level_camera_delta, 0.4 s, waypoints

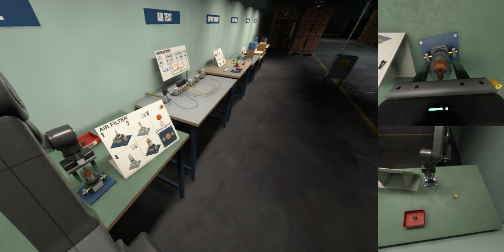R -464 568 411, 0 100 0, -58 0 -82, 59. Base. Camera 677, 0 58 81, 100 0 0

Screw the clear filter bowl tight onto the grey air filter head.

R501500500500397500500 B500500500
